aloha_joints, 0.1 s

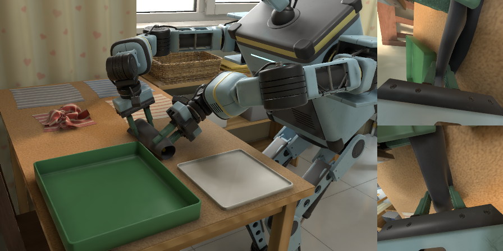R joints 124 19 -93 69 104 -97 -39, 566 -114 31, -31 2 -95, 95 -1 -31, 43. L joints 128 11 -113 110 30 -85 23, 569 2 29, 83 0 -56, -56 2 -83, 20. Torso joints 281. Base. Camera 1028 847 506, -50 -77 -40, -85 53 5
[2.232, 0.189, -1.967, 1.925, 0.528, -1.491, 0.393, 0.18, 2.157, 0.334, -1.621, 1.204, 1.821, -1.698, -0.679, 0.39, 0.281, 0.000, 0.000, 0.000]

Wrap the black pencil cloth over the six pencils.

[2.232, 0.189, -1.967, 1.925, 0.528, -1.492, 0.394, 0.16, 2.156, 0.334, -1.621, 1.203, 1.821, -1.698, -0.680, 0.39, 0.281, 0.000, 0.000, 0.000]
